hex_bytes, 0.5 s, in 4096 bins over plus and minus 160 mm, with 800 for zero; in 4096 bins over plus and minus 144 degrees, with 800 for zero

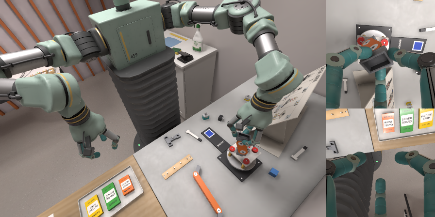R -256 410 246, 0 100 0, -99 0 10, 50, tips 0 -33 146, 29 16 147, -28 16 146. L 215 488 289, -15 99 -6, -92 -11 38, 27, tips 0 20 145, 20 -12 146, -18 -11 146. Base. Camera 725, -10 72 69, 99 14 0

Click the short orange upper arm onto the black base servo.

800800800800800800A6480080080080080080080080080080C71C7E585E7E8594E9F80080880C7FD7F07FF80E7FD800800800800
